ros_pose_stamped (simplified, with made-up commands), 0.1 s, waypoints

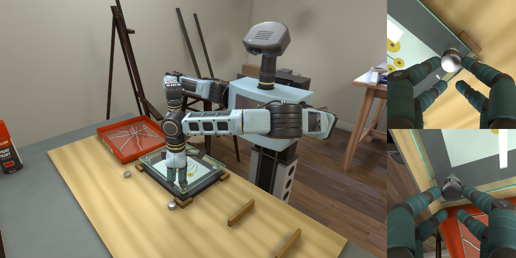R 327 -259 83, 0 -1 -100, 97 -25 0, 23, tips 18 -19 132, 19 20 133, -19 14 131, -19 -14 131. L 507 -15 83, 1 0 -100, 73 68 0, 24, tips 19 20 132, 19 -21 132, -19 -13 131, -19 14 131. Base. Camera 871 495 613, -58 -67 -47, -75 66 -2
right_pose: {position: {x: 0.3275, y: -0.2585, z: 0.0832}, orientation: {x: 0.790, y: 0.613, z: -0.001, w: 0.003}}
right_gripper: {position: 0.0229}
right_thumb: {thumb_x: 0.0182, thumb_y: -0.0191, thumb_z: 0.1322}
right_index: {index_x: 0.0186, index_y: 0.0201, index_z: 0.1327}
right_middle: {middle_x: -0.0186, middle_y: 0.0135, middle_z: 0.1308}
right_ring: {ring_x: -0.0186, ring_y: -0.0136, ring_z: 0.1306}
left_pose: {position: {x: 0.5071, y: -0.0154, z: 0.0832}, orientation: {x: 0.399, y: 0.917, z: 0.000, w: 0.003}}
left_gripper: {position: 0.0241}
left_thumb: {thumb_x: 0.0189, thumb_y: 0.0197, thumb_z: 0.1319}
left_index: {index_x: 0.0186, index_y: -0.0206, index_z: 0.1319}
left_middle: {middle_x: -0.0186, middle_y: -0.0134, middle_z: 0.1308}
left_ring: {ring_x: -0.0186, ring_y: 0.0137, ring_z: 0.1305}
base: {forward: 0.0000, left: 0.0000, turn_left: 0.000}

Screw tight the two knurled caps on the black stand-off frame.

right_pose: {position: {x: 0.3280, y: -0.2589, z: 0.0827}, orientation: {x: 0.791, y: 0.612, z: -0.002, w: 0.000}}
right_gripper: {position: 0.0069}
right_thumb: {thumb_x: 0.0183, thumb_y: -0.0013, thumb_z: 0.1232}
right_index: {index_x: 0.0186, index_y: -0.0088, index_z: 0.1175}
right_middle: {middle_x: -0.0186, middle_y: -0.0075, middle_z: 0.1182}
right_ring: {ring_x: -0.0186, ring_y: 0.0073, ring_z: 0.1190}
left_pose: {position: {x: 0.5068, y: -0.0160, z: 0.0827}, orientation: {x: 0.400, y: 0.916, z: 0.002, w: 0.003}}
left_gripper: {position: 0.0079}
left_thumb: {thumb_x: 0.0189, thumb_y: 0.0018, thumb_z: 0.1228}
left_index: {index_x: 0.0186, index_y: 0.0063, index_z: 0.1188}
left_middle: {middle_x: -0.0186, middle_y: 0.0076, middle_z: 0.1182}
left_ring: {ring_x: -0.0186, ring_y: -0.0072, ring_z: 0.1189}
base: {forward: -0.0001, left: 0.0008, turn_left: 0.000}
